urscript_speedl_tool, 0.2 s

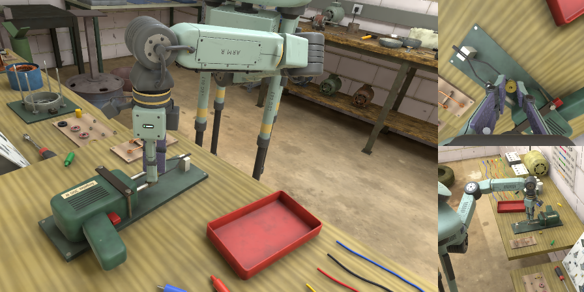R -93 365 470, 0 100 0, 3 0 -100, 19. Camera 1336, 6 53 84, 99 -11 0

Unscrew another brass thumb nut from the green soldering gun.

speedl(in_tool([0.001, -0.001, -0.003, 0.00, 0.01, -2.22]), a=5)
rq_move(229)
